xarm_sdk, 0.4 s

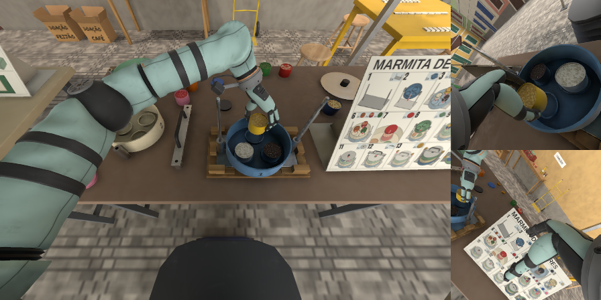R 400 -411 337, -1 0 -100, 99 17 -1, 81, tips 13 -10 103, 18 89 104, 3 90 105. L 516 -99 92, 0 0 -100, 50 87 0, 48, tips 12 -9 104, 18 -70 106, 3 -69 105. Base. Head 0 43. Camera 220 -2 436, 51 0 -86, 0 -100 0
right.set_servo_cartesian([399.8, -411.0, 337.1, -179.6, -0.1, 99.6])
right.set_gripper_position(850)
right.move_thumb(12.7, -10.5, 103.3)
right.move_index(17.8, 89.1, 104.2)
right.move_middle(3.4, 89.7, 105.2)
left.set_servo_cartesian([515.6, -98.6, 92.2, 180.0, -0.2, 150.0])
left.set_gripper_position(506)
left.move_thumb(12.3, -8.8, 104.1)
left.move_index(17.5, -69.6, 105.6)
left.move_middle(3.1, -69.1, 105.1)
base.move(0.0, 0.0, 0.0)
head.move(0.0, 43.0)

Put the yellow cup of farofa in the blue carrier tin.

right.set_servo_cartesian([399.8, -410.8, 337.2, -179.6, -0.1, 99.6])
right.move_thumb(12.6, -10.3, 103.3)
right.move_index(17.8, 89.0, 104.3)
right.move_middle(3.4, 89.6, 105.3)
left.set_servo_cartesian([514.7, -96.5, 81.6, 180.0, -0.2, 150.0])
left.set_gripper_position(350)
left.move_thumb(13.5, -20.9, 103.0)
left.move_index(17.9, -62.9, 104.5)
left.move_middle(3.4, -64.6, 104.5)
base.move(0.1, 0.0, 0.0)
